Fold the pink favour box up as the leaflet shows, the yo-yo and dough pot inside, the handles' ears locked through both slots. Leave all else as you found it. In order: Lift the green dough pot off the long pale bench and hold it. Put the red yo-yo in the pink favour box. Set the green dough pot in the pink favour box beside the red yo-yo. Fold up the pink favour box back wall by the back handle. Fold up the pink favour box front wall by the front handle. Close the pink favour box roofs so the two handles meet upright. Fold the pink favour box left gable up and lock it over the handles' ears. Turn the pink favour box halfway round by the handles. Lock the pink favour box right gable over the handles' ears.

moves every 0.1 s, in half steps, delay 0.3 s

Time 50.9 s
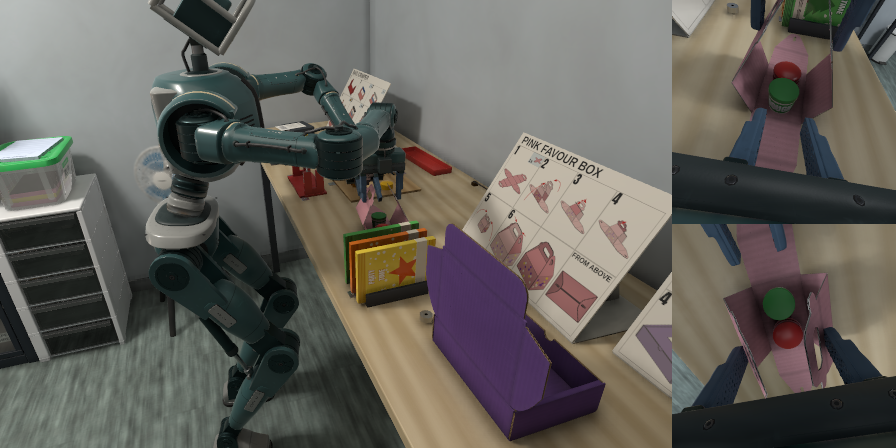C527 R523618524500600499599500512078e496563455 L516629546515549414402500483033e477562646

R500500500500500500490 L470480548500474502500
R500502500500500500490 L476484538500478500500
R500502500500500500490 L482492527500484500500
R500500500500500500490 L493496512
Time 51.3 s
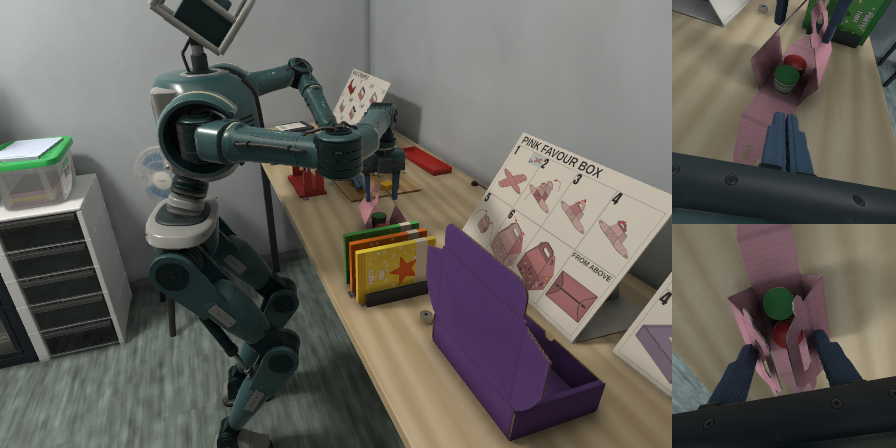C527 R523618524500600500599500512056e496563454 L509624557533550420407500462000e464558659

R500500500500500500490
R500500500500500500490
R500500500500500500490
R500502500500500500490
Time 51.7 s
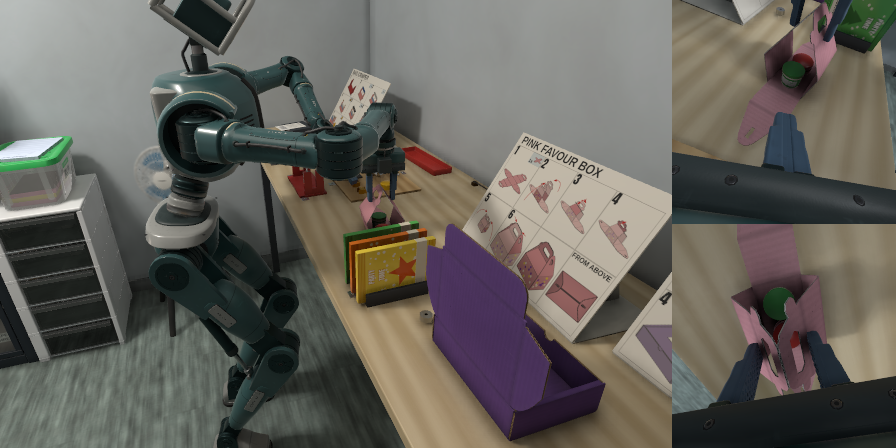C527 R523618524500600500599500512044e496563454 L506622562540550423412500453000e457557664

R500502500500500500490
R500502500500500500490
R500502500500500500490
R500502500500500500490
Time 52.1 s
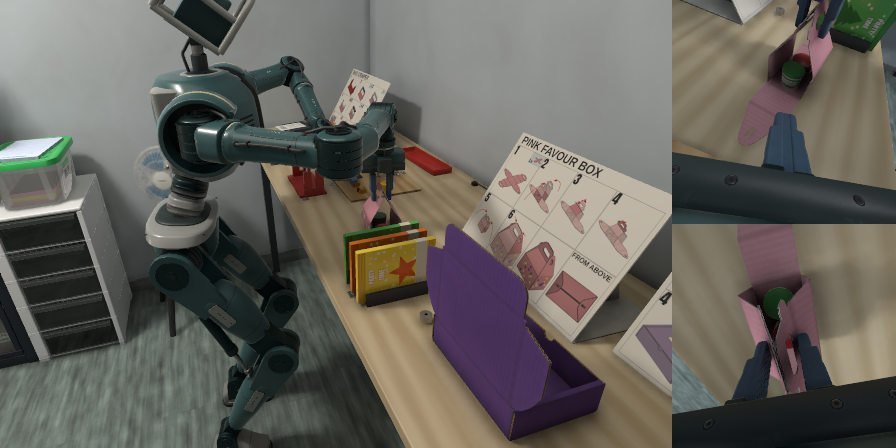C527 R523618524500600500599500512025e496563454 L506622562540550423411500453000e457557664

R500502500500500500494
R500502500500500500495
hold
hold
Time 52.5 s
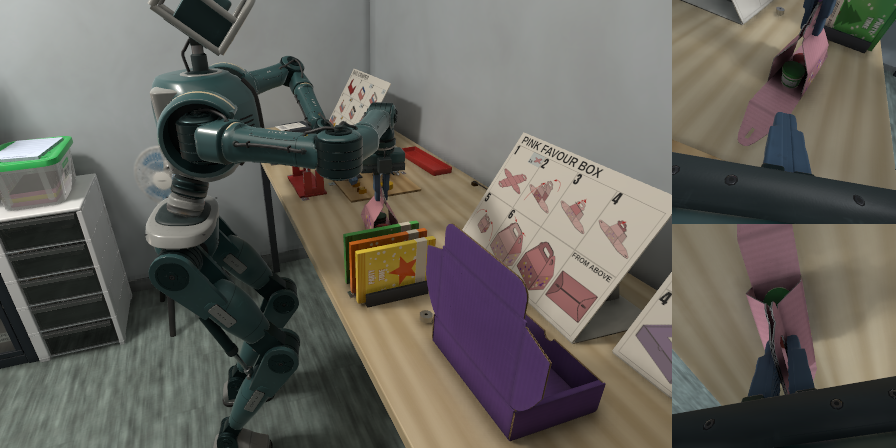C527 R523618524500600500599500512005e496563454 L506622562540550423411500454000e457557664

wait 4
R502484500
R502462500
R500438502
R500420502
R502410501
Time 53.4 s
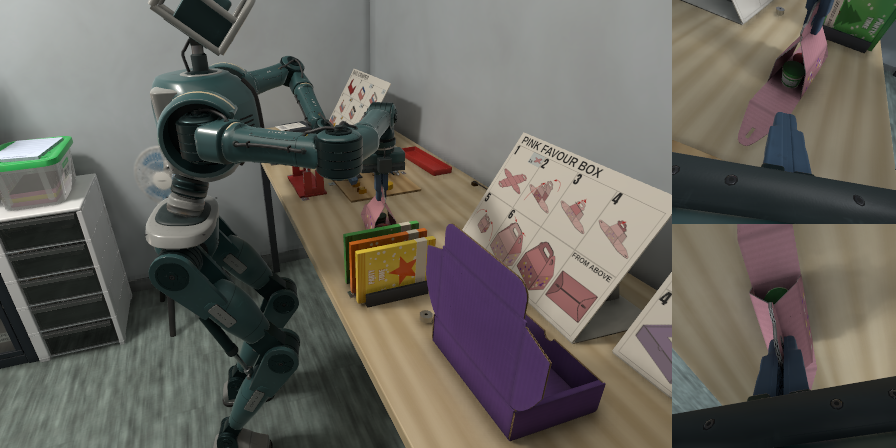C527 R523617524500600500599501512002e496563454 L506622562540550423411500454000e457557664

R500408500
R500422500 L508500498500498500500
R500438500 L519500493
R502462500 L533500490500498500500
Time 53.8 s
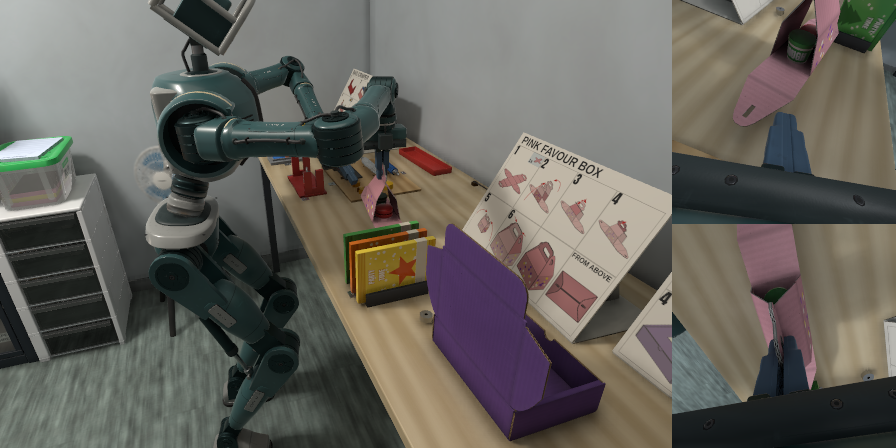C527 R523600524500600500599500512002e496555455 L506622562540550423411500454000e457557664

R500482500 L543500492
R500500500 L541500490
R500514500 L535498490
R500532500 L520498489
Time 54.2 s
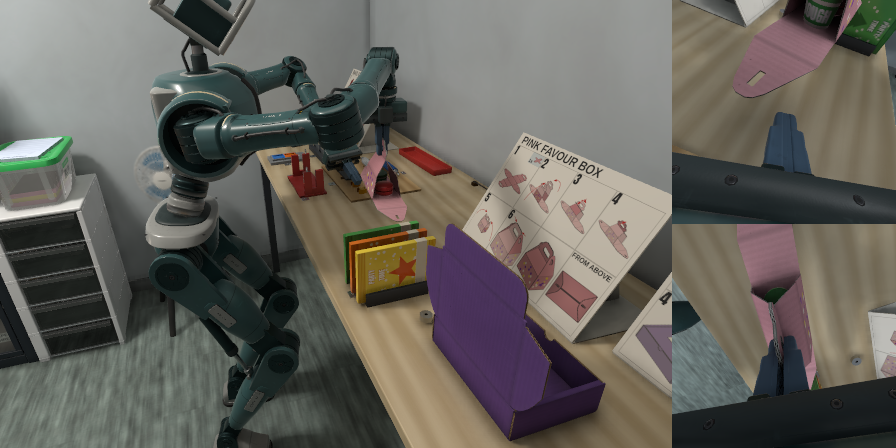C527 R523587524500600500599500512002e496549457 L510622561541550424412500452000e460557662

R500546500 L508500490
R500554500 L503500493
R500556500 L501500494
R498554500 L499500488
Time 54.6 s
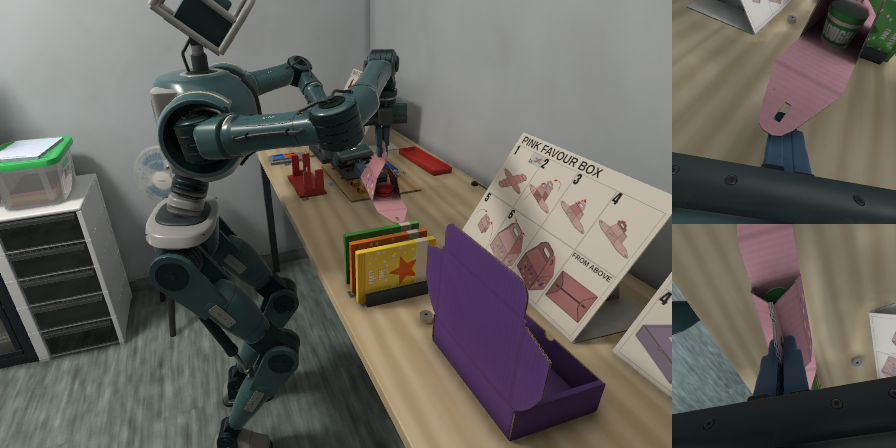C527 R523590524500600500599500512002e496551456 L517622559541550424412500453000e465557659

R498552499 L500500484
R500550498 L503500477
R500548500e499518496 L504500472
R500544500e500512498 L503500469
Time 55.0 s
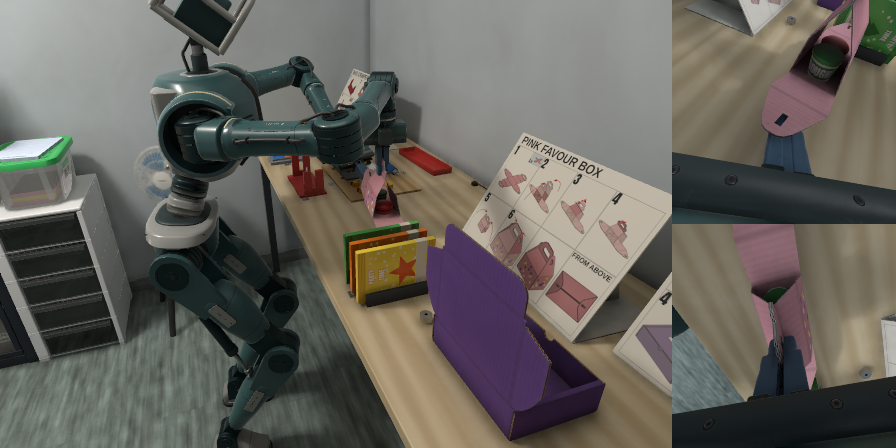C527 R523602524500600500599500512002e496557455 L518622557541550424412500452000e466557657

R500538500 L504500466
R500532500 L504500464
R498526500 L504500464e520510479
R500518500 L504498466
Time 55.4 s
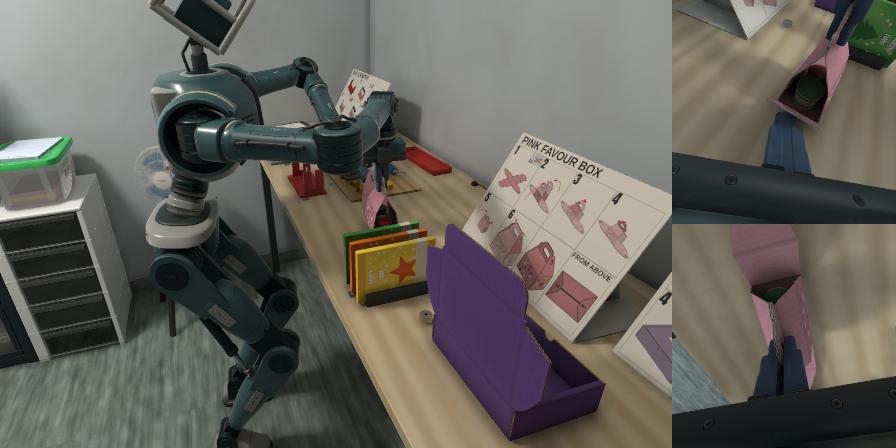C527 R523613524500600500599500512002e496561454 L518622551541550424412500452000e470557653

R500512500 L503500469
R500510500 L501500471
R500508500500500500500 L503500477
L503500487
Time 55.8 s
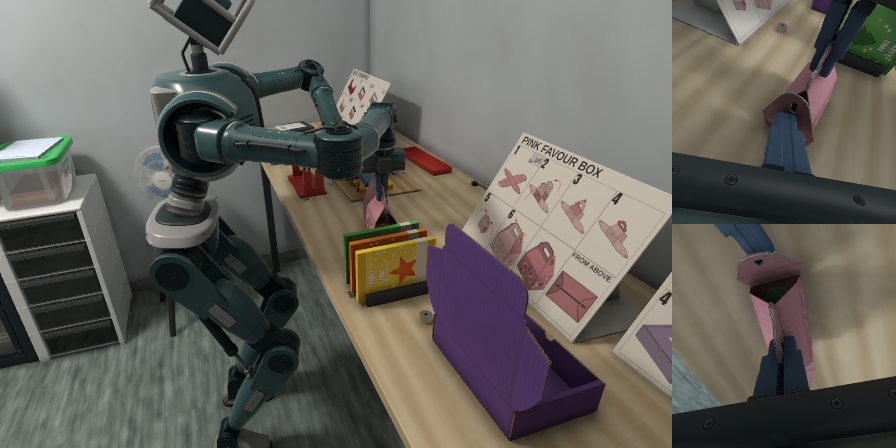C527 R523618524500600500599500512003e496563454 L519622543541550424412500452000e475559648

hold
hold
hold
hold
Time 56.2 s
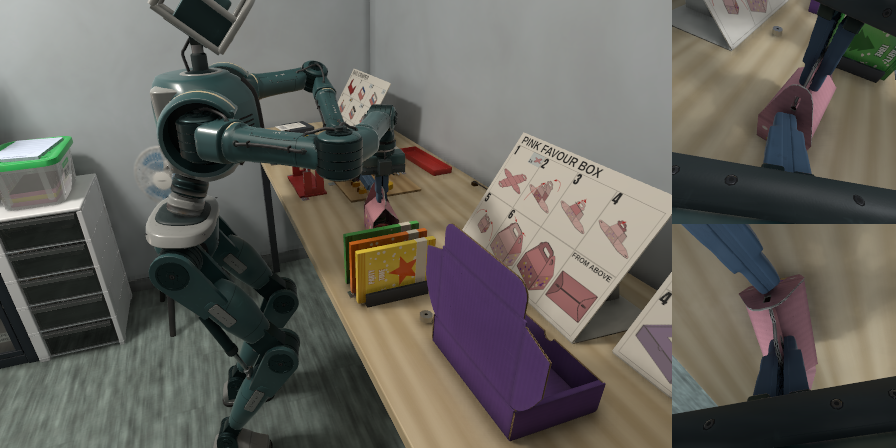C527 R523619524500600500599500512002e496564454 L520622538541550424412500452000e478559644

R498504500 L500500498
R498506500 L501500496
R500506500 L501500494
L501500494
R500504500 L500500492
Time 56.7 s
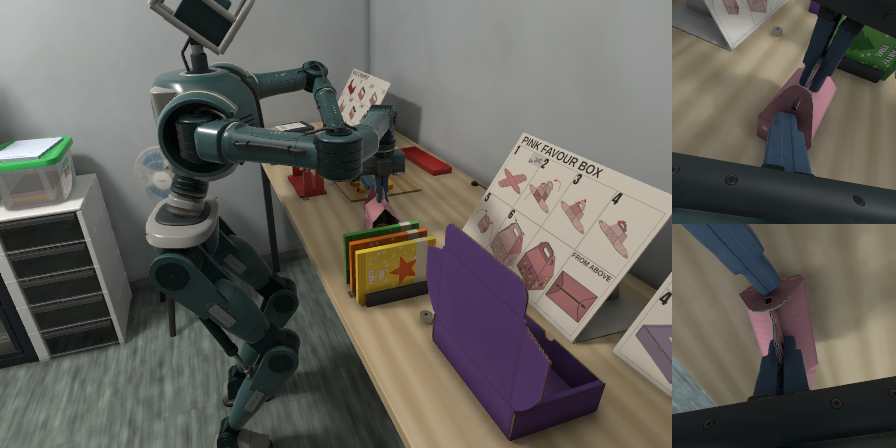C527 R523619524500600500599500512002e496564454 L520622538541550424412500452000e478559644

L502500489
L502500489
L502500489
L503500487
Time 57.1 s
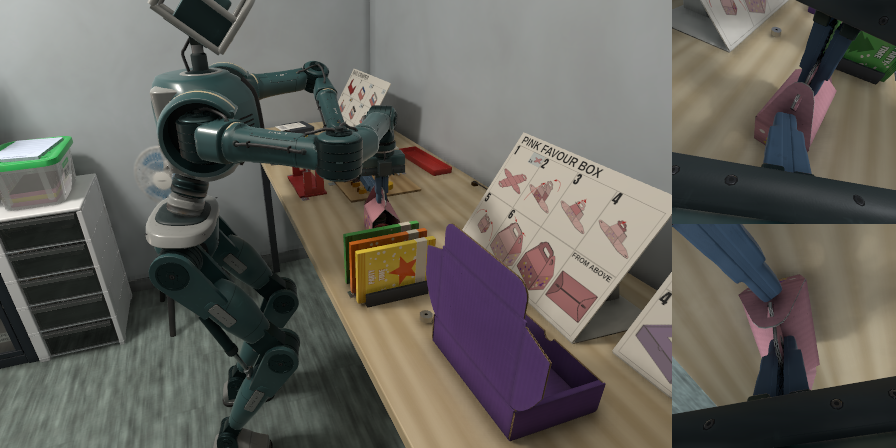C527 R523620524500600500599500512002e496564454 L520622536541550424412500452000e479559643

R500500502 L500500502
hold
hold
hold
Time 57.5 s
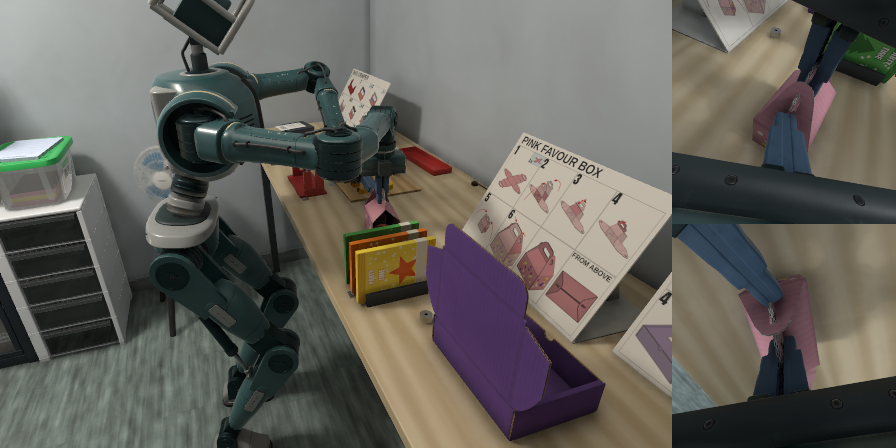C527 R523620524500600500599500511002e495564454 L520622535541550424412500452000e480559641

hold
hold
R500498500 L499498513
R500492500 L497498530501500498500
R500476500 L493498549
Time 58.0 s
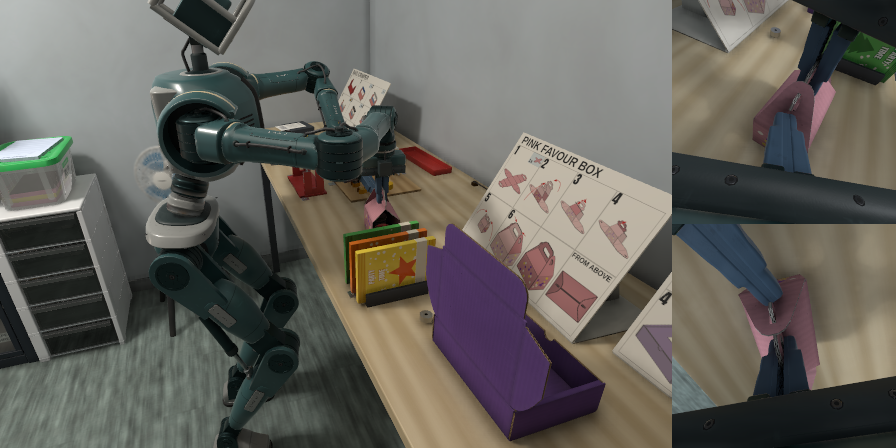C527 R523620524500600500599500512002e496564454 L520622535541550424412499452000e480560642

R500456500 L491500566500500500500
R500430500 L493500574
R500412500 L493500574
R500406500 L491500566
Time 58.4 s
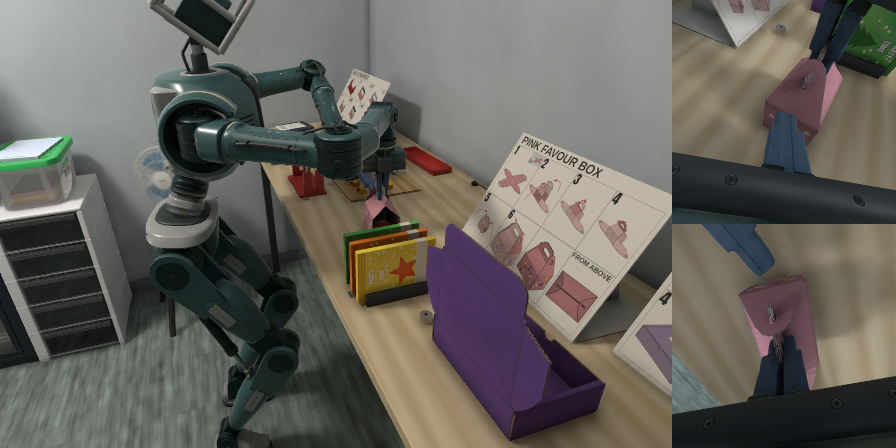C527 R523616524500600500599500512002e496563454 L519622544542550424412501452000e476559647

R502408501 L492500555
R502426501 L497500538
R500448500500504500500 L499502521
R500474498500518500500 L500502508
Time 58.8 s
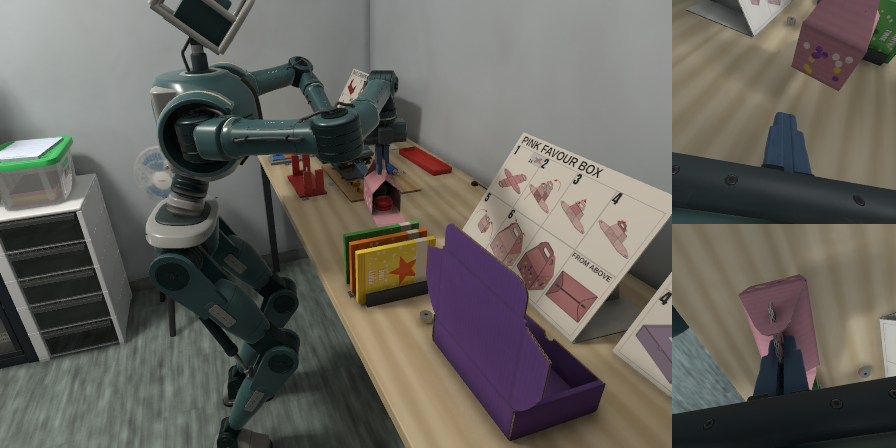C527 R523597524500600500599500512002e496555455 L517622559542550424412501452000e465557658

R500492500500536500500
R500500500500558500500
R500500500500576498500
R500500500500592498500e498488500
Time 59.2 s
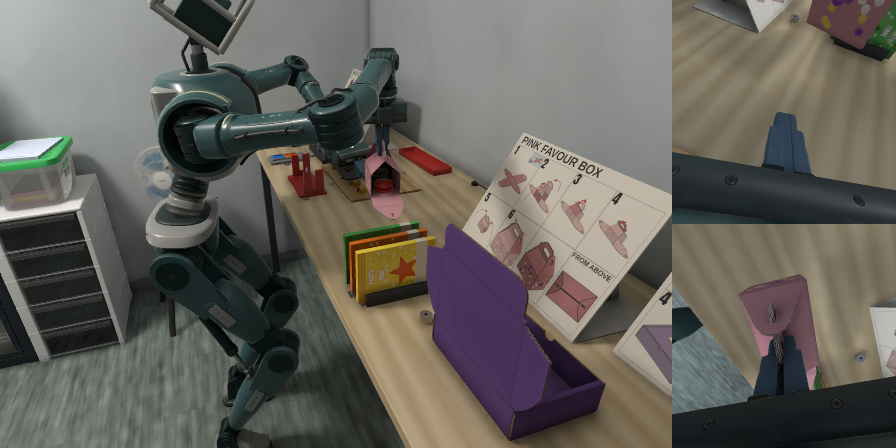C527 R523587524500600500600500502002e495549456 L517622563542550424412501452000e461556661

R500500500500602500500
R502500500500606500500
R500500500500606500500
R500500500500606500500e496484499
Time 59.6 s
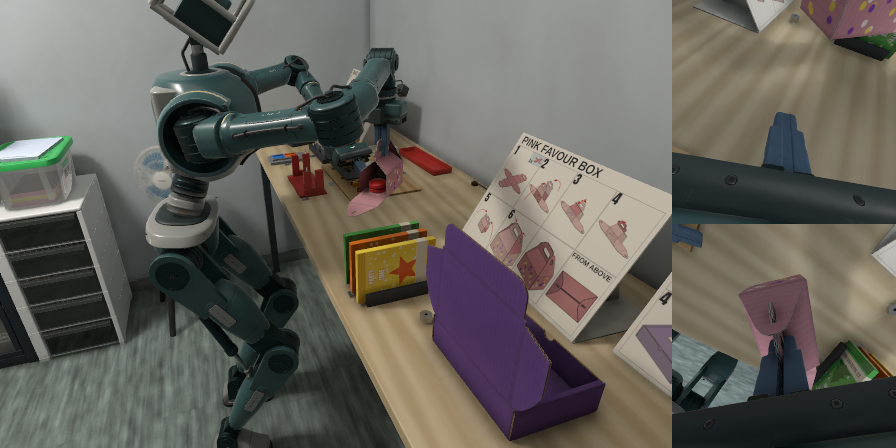C527 R523587524500600500582500443002e495548456 L517622563542550424412501452000e461556661

R500500500500606498500
R500498500500608498500
R500498500500608500500
R500500500500606500500
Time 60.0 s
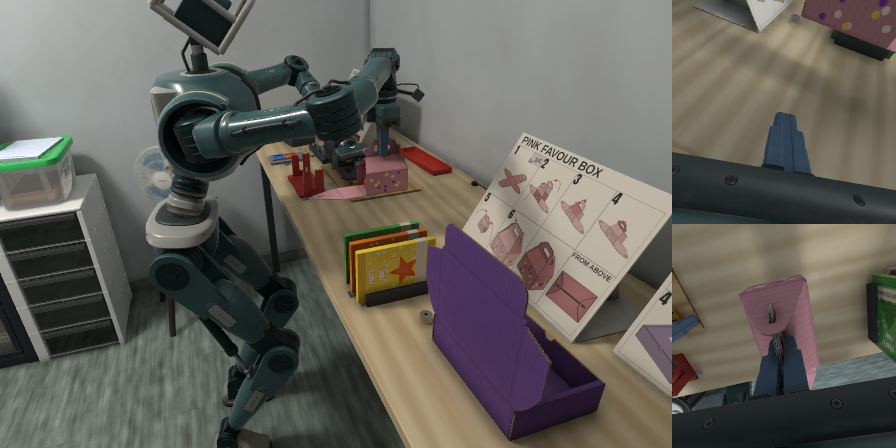C527 R523588524500600500515500401002e495545456 L517622563542550424412501452000e461556661

R500500500500604500500
R500500500500600500500 L500500498
R500500500500594498500 L501500496
R500500500500582498500e496484499 L502500491
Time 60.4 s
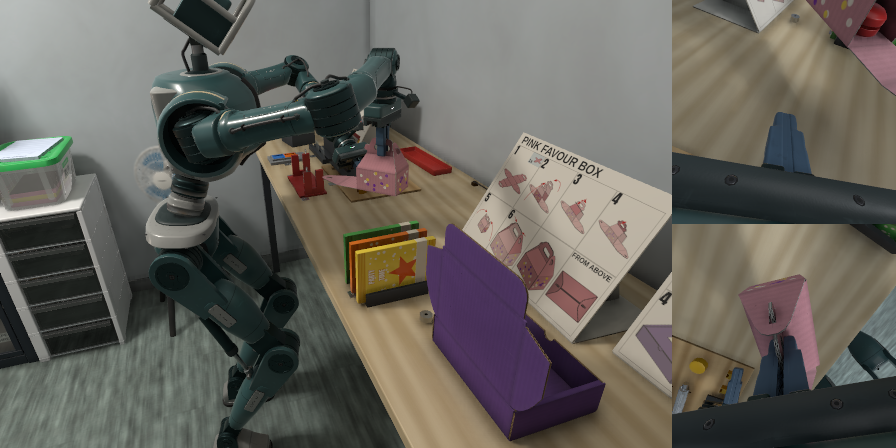C527 R523588524500600500438500422002e494543456 L517622563542550424412501452000e461556661

R500500498500566500500 L501500487
R500504500500538500500 L500498484
R500516500 L503500485
R498530500 L503500487
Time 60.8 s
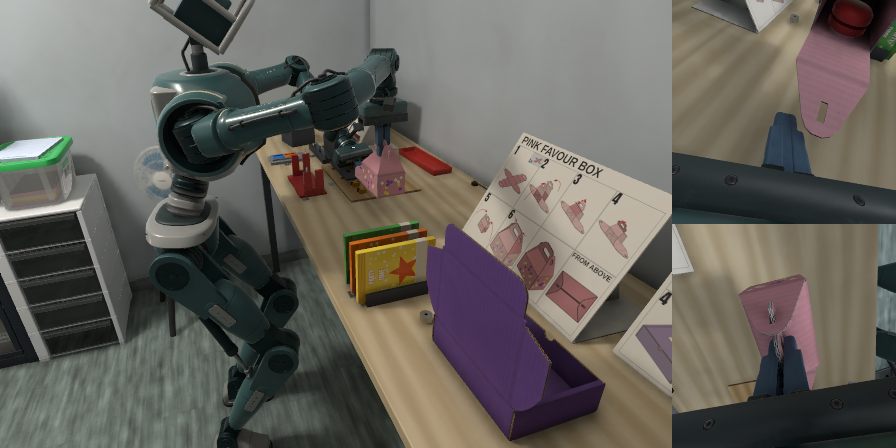C527 R523588524500600500403500477002e493540456 L517622562542550424412501452000e462556661

R500542500 L502500489
R500550500 L500500492
R498554499 L501500494
R500552498 L502500489
